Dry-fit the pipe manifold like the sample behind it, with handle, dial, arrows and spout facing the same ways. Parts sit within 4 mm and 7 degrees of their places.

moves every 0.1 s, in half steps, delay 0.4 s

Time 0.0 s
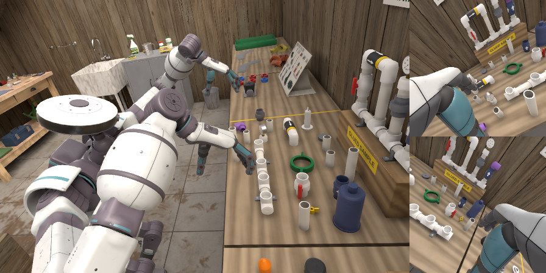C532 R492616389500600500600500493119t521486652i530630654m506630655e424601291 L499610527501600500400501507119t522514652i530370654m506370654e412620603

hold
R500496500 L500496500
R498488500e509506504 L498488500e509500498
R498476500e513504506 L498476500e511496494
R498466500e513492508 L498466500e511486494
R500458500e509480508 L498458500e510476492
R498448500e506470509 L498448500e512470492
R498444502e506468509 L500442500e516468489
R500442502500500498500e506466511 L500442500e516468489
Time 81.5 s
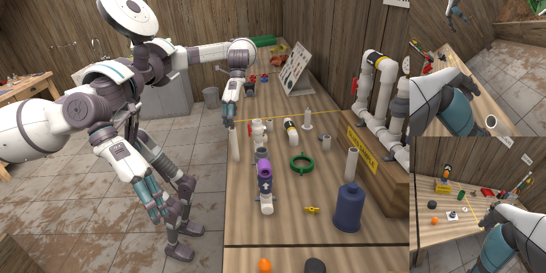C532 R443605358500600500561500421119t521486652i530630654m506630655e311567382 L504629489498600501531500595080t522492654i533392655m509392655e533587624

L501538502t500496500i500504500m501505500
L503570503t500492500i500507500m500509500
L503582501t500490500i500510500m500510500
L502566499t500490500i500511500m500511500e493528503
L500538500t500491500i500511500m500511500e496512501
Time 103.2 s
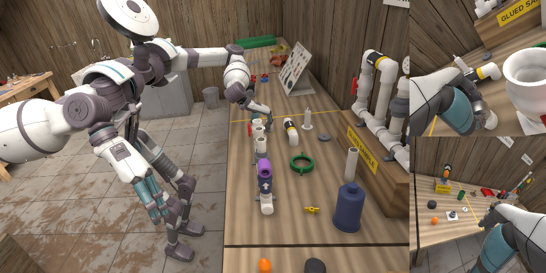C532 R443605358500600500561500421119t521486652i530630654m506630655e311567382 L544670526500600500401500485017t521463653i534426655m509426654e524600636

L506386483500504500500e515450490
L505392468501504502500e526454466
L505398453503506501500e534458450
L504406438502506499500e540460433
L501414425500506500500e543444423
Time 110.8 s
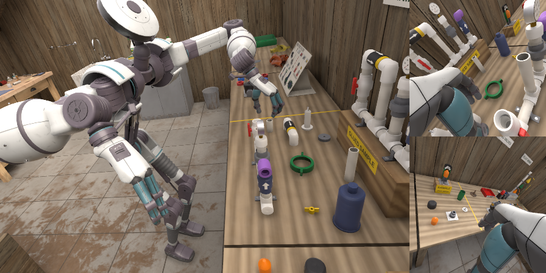C532 R443605358500600500561500421119t521486652i530630654m506630655e311567382 L546634503501600500423500564055t522480653i533404655m509405654e529564633

L525554598500526500500
L524554596500526500500
L523558587501524502500e450510543
L519562572501522502500e466506528
L512540542500514500500
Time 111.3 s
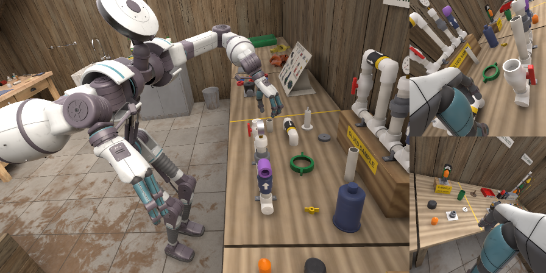C532 R443605358500600500561500421119t521486652i530630654m506630655e311566382 L553648528500600500441500580055t522480653i533404655m509405654e511571658

hold
hold
hold
hold
hold
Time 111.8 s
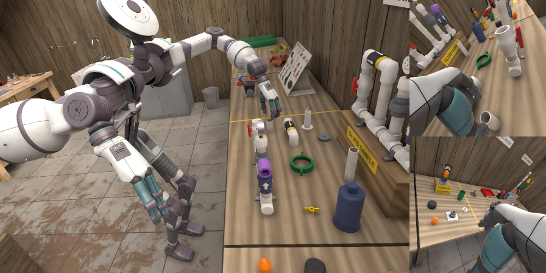C532 R443605358500600500561500421119t521486652i530630654m506630655e311567382 L558660546500600500455500590055t521480653i533404655m509405654e499575668

L501538504t500497500i500503500m500503500
L502574506t500493500i500507500m500506500
L500588504t500490500i500510500m500509500
L501570502t500489500i500511500m500510500
L500540500t500490500i500511500m500511500
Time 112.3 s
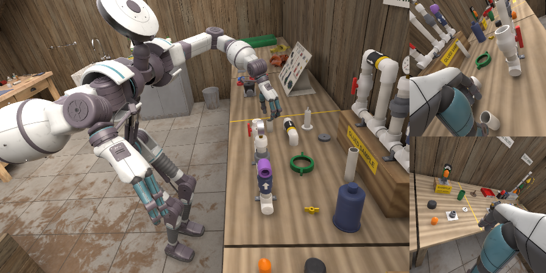C532 R443605358500600500561500421119t521486652i530630654m506630655e311567382 L558660546500600500455500589055t522480653i533405655m509405654e499574668

L498514501t500491500i500505500m500505500
Lt500503500i500501500m500504500
Lt500499499i500503499m500501499
Lt501492498i499507499m500504499
Lt501484496i499508498m500505498
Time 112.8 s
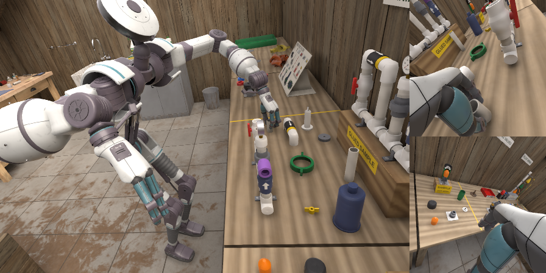C532 R443605358500600500561500421119t521486652i530630654m506630655e311567382 L558676546500600500455500589028t521467653i534419655m509419654e502579665

Lt502483496i499508498m500506498
Li499510497m499507498
hold
hold
Lt502484496m500506498
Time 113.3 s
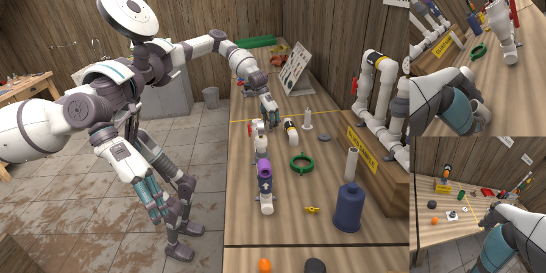C532 R443605358500600500561500421119t521486652i530630654m506630655e311567382 L558676546500600500455500589025t521466653i534420655m509421654e502579666

hold
hold
L500462500500502500500
L499422498500504500500e487472511
L496392489500508500500
L489390476500510500500
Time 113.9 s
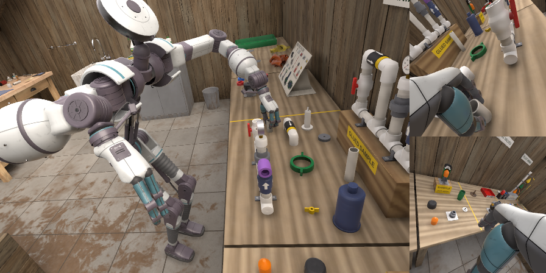C532 R443605358500600500561500421119t521486652i530630654m506630655e311567382 L558676546500600500455500589024t521466653i534420655m509422654e502579666

L482394460500510500500
L476402445501510502500
L469412431499512503500
L465420421498512501500e541472462
L460430415500510500500e549466455
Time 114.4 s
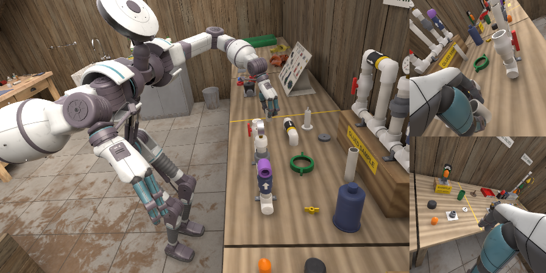C532 R443605358500600500561500421119t521486652i530630654m506630655e311567382 L556655544501600500460500592024t521466653i534420655m509422654e499574668

L459432411500510500500e554466447
L456440410501510502500e556468440
L458436409498512501500e552464441
L458438409498512501500e552462435
L458452413498510501500e550470429
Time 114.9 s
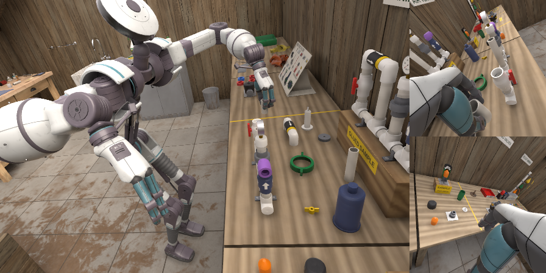C532 R443605358500600500561500421119t521486652i530630654m506630655e311566382 L547634525500600500469500595024t521466653i534420655m509422654e508567660

L468472429498508501500e540476442
L477506453500506500500
L489518478
Lt503484496i498510497
L501502502498500501500
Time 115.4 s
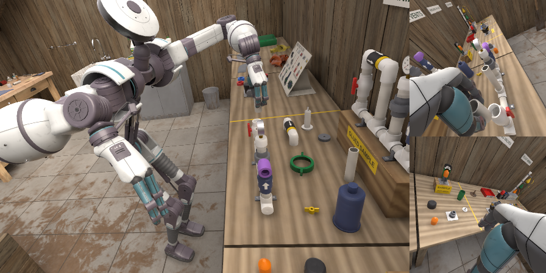C532 R443605358500600500561500421119t521486652i530630654m506630655e311567382 L536619500500600499479501598024t521466653i534420655m509422654e523557641

L499500503
L500504500
L500522500
L500540500498500501500
L501538502
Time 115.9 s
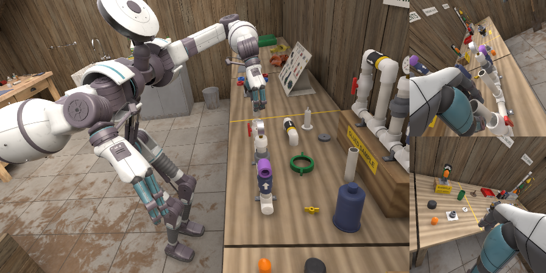C532 R443605358500600500561500421119t521486652i530630654m506630655e312567382 L534621498500600499480501598024t522466653i534420655m509422654e525557638

L501524502
L500514500
L500512500
L500512500
L500512500
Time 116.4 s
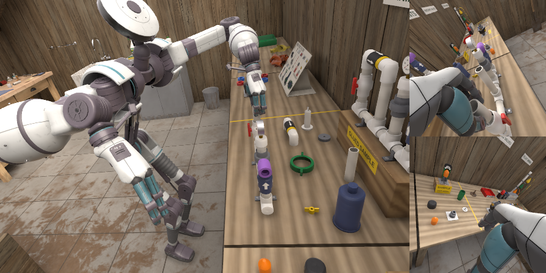C532 R443605358500600500561500421119t521486652i530630654m506630655e311567382 L534628498499600498480502598024t522466653i534420655m509422654e525561638

hold
hold
L500500500
hold
L500502500
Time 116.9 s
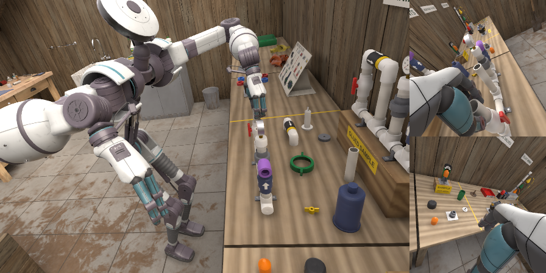C532 R443605358500600500561500421119t521486652i530630654m506630655e311567382 L534631498499600498480502598024t522466653i534420655m509422654e526563638

L500510500
L500518500e501500497
L500520500
L500516500
L500514500
L500506500
hold
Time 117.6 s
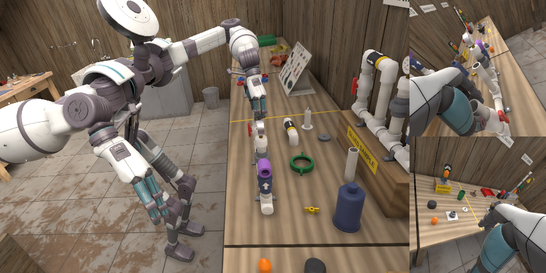C532 R443605358500600500561500421119t521486652i530630654m506630655e311567382 L534633498500600498480502598024t522466653i534420655m509422654e526563638

hold
L501504502t502488497i498508498m500504498
L501502502t501496499i499503499m500501499
L500500500t500501500i500499500m500499500
hold
L500498500i500499500m500499500
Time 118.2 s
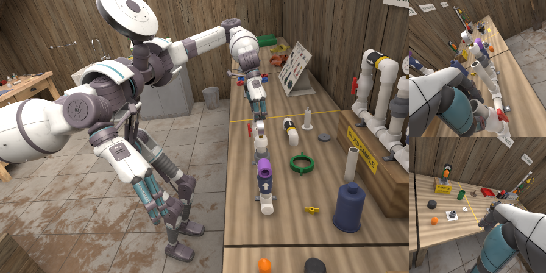C532 R443605358500600500561500421119t521486652i530630654m506630655e311566382 L534635498500600498480502598024t522466653i534420655m509422654e526564638

L500494500t500501500m500499500
L501472502t500503500i500497500m500497500
L501450502t500507500i500492500m500491500
L506434504500494500500t500509500i500490499m500489500
L514438508500486500500t500510500i500489499m500488500e490468508
L529474519502474499500t500511500i500490500m500489500
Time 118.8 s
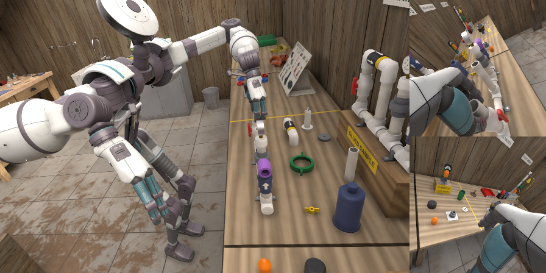C532 R443605358500600500561500421119t521486652i530630654m506630655e311566382 L534634498500600498480502598029t521468653i534418655m509420654e526563638

L543514528503466501500t500511500i500490500m500489500
L551538532501462502500t500511500i500490500m500490500
L552542534500462500500t500506500
L551540532501462497500t500502500
L548540531501460497500
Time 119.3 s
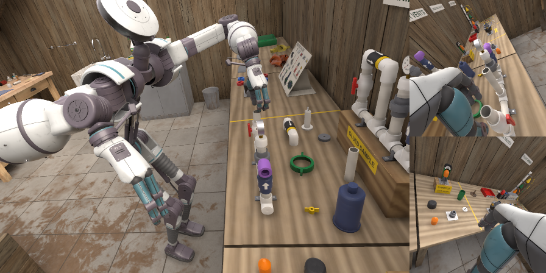C532 R443605358500600500561500421119t521486652i530630654m506630655e311567382 L537622500500600498471502596056t521481653i534404654m509405654e524558640

L548542531501460497500e498516505
L551542532500462500500e497514508
L551542532500462500500e500516500
L551542532502462499500e503518501
L549544532502462499500e505518496
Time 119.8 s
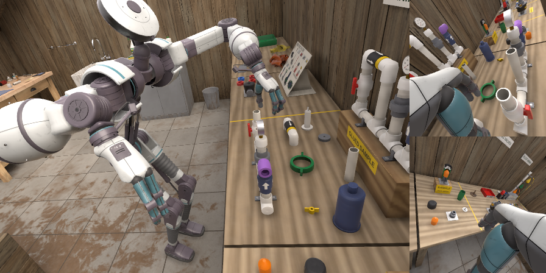C532 R443605358500600500561500421119t521486652i530630654m506630655e311567382 L550631508500600499441501580075t521490653i534394654m509395654e522563644

L548542531502462499500
L548538531501462497500
L548542531501462497500
L549542532502462499500
L548544531502460499500e513514484
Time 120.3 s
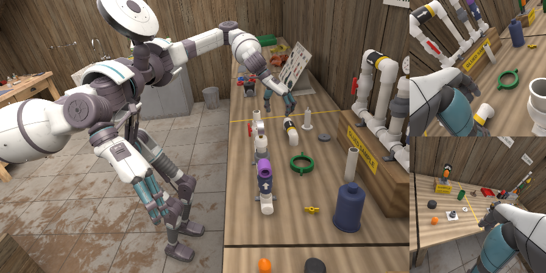C532 R443606358500600500561500421119t521486652i530630654m506630655e311567382 L563642516499600499417500556075t521490653i534394654m509395654e522567644

L542550526502460499500e517516476
L536550520502464499500e518518474
L522532513502478499500
hold
L500500500
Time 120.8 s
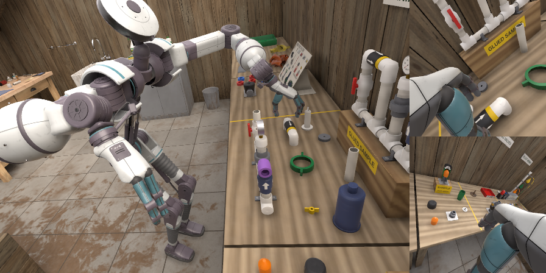C532 R443605358500600500561500421119t521486652i530630654m506630655e311567382 L576653524499600499403500525075t521490653i534394654m509395654e524572642

hold
hold
hold
L499538503t500495500i500505500m500503500
L498572507t500494500i500506500m500505500
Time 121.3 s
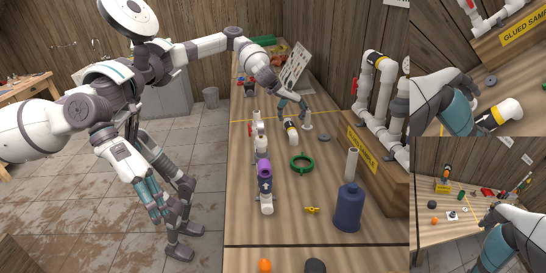C532 R443605358500600500561500421119t521486652i530630654m506630655e311567382 L581659527500600500400500508075t521490653i534394654m509395654e526575638

L498586507500502500500t500494500i500506500e503534492
L501566502t500495500i500505500m500505500e503524492
L500538500t500496500i500505500m500504500e502514495
L497516499t500496500i500505500m500505500
Lt500496500i500505500m500504500
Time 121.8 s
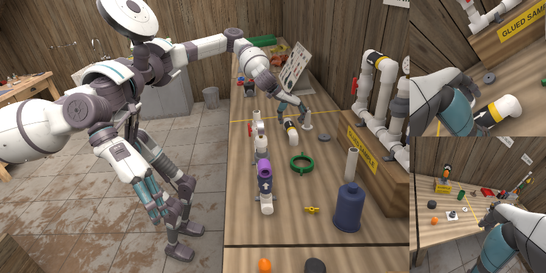C532 R443605358500600500561500421119t521486652i530630654m506630655e311567382 L580667527500600500400500508068t521486653i534398654m509397654e526578638

Li500504500m500504500
Lt500496500i500504500m500504500
Lt500496500i500504500m500504500
Lt500496500i500499500m500504500
Lt500501500m500504500
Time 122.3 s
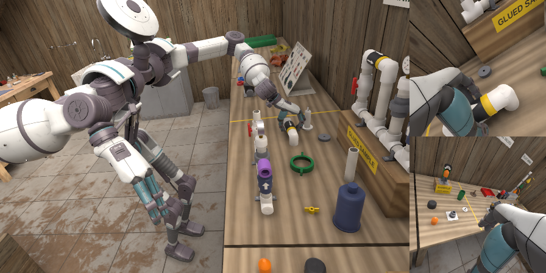C532 R443605358500600500561500421119t521486652i530630654m506630655e311567382 L580676528500600500400500509054t521479653i534406654m509405654e527582636

Lt500498500i499501500m501500500
Lt501491499i499505500m500503499
Lt501484497i499508499m500505498
Lt501483497i499508499m499507498
L500494500i499509498m500508498
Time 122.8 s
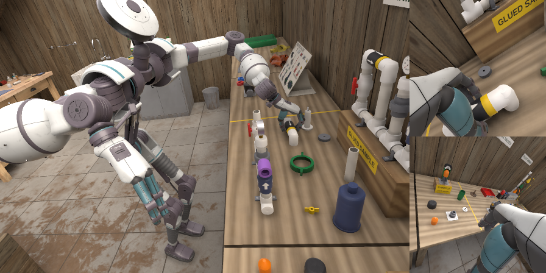C532 R443605358500600500561500421119t521486652i530630654m506630655e311567382 L580676528500600500400500509048t521477653i534408654m509409654e527582636

L500462500t501484497
L500426500e494466513
L495400493e494456513
L484394487e497456508
L472394472e502458499
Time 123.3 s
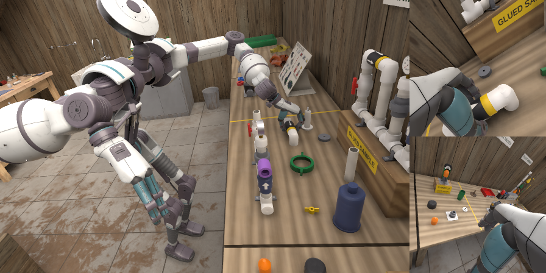C532 R443605358500600500561500421119t521486652i530630654m506630655e311567382 L580676528500600500400500509045t521475653i533410654m509410654e527582636

L462402459e509460486
L454412447500502500500e516462470
L445418442e519464467
L440426440501502502500e523466459
L437428437e525462449
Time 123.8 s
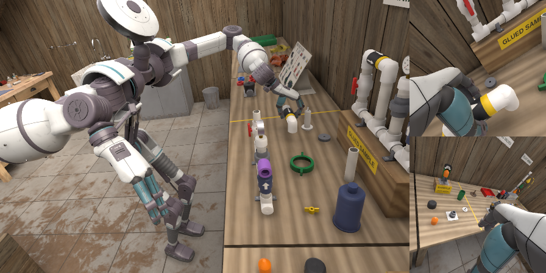C532 R443605358500600500561500421119t521486652i530630654m506630655e311567382 L577653525500600499400500509044t521475653i533410654m509410654e526572639

L438432434e527460442
L435436433e527462438
L435440433e527464432
L435438431500502500500e525464426
L433438432e522456423
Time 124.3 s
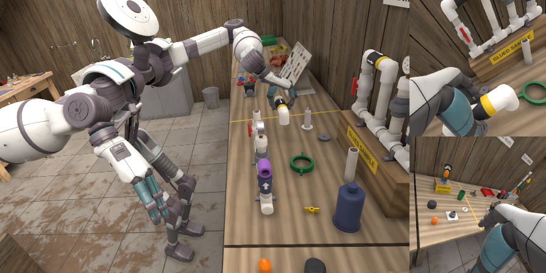C532 R443605358500600500561500421119t521486652i530630654m506630655e311567382 L563632511500600499400500510044t521475653i533410654m509410654e531563629

L433436434
L433438434501502502500
L438444434
L450476449e510476432
L467506466e508490454
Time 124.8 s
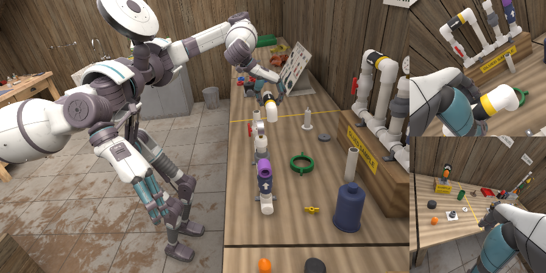C532 R443605358500600500561500421119t521486652i530630654m506630655e311567382 L547617494501600499401501511044t521475653i533410654m509410654e537553612

L485514484
L496504495
hold
hold
L500520500
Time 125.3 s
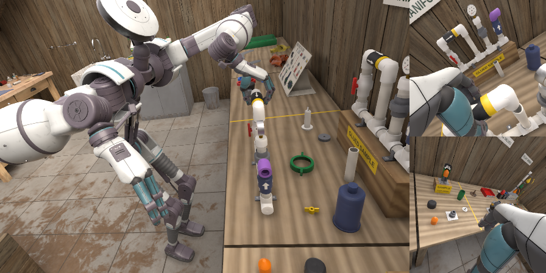C532 R443606357500600500561500421119t521486652i530630654m506630655e311567382 L532609479500600500401500511044t521475653i533410654m509410654e540546593

L499540498
L499542498502500499500
L499526498
L500514500
L498510501
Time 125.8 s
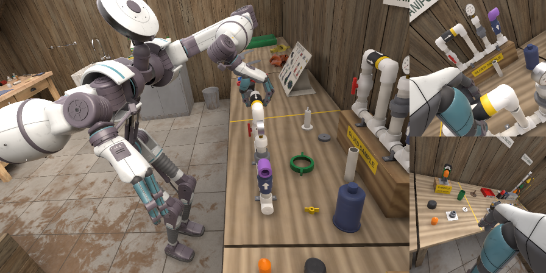C532 R443605358500600500561500421119t521486652i530630654m506630655e311567382 L532610479500600499401500512044t521475653i533410654m509410654e540547593

L498510501
L500510500e500498500
L500508500
hold
hold
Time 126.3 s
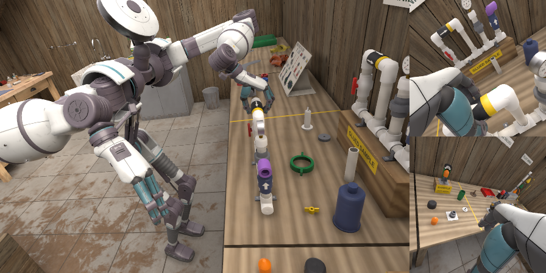C532 R443605358500600500561500421119t521486652i530630654m506630655e311567382 L532617479500600500401500511044t521475653i533410654m509410654e542551591

hold
L500508500
L500518500
L500522500
L500516500
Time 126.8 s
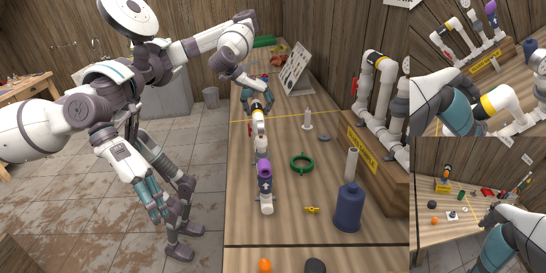C532 R443605358500600500561500421119t521486652i530630654m506630655e311567382 L532619479500600500401500512044t521475653i533410654m509410654e542551591

L500508500
hold
hold
hold
Lt502488498i500506499m499506498
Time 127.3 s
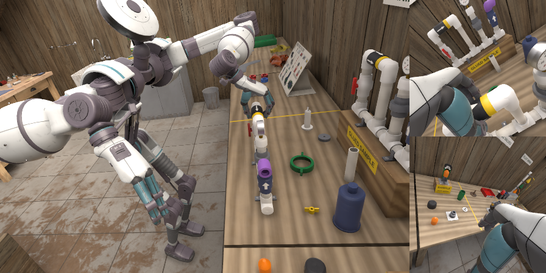C532 R443605358500600500561500421119t521486652i530630654m506630655e311567382 L532622479500600500401500512044t521475653i533410654m509410654e542553591

L500502500t501496500i500502500m500502500
L500500500t500501500i500499500m500499500
hold
L500498500i500499500m500499500
L500494500t500501500i500499500m500499500
L500476500t500502500i500497500m500497500
L500454500t500507500i500493500m500493500e495470508
L500428500t500509500i500490500m500490500e492456507
L498414501t500508500i500492500m500492500e488452507
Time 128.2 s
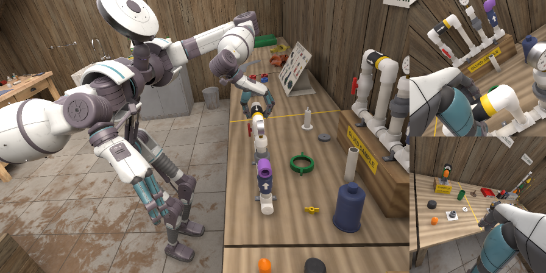C532 R443605358500600500561500421119t521486652i530630654m506630655e311567382 L532622479500600500401500512048t521477653i534408654m509408654e542553591

L500402500e487450510
L500398500500500500500e484446508
L500400500e483448507
L500408500
L500444500
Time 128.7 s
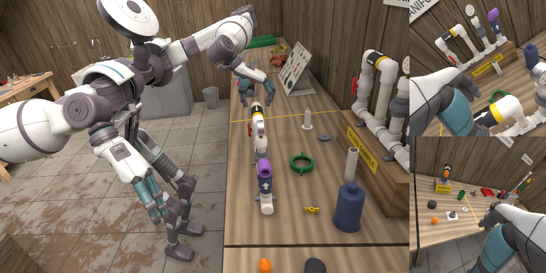C532 R443605358500600500561500421119t521486652i530630654m506630655e311567382 L532604479500600500401500512069t521487653i534398654m509398654e540543593

hold
L502500499
hold
hold
hold
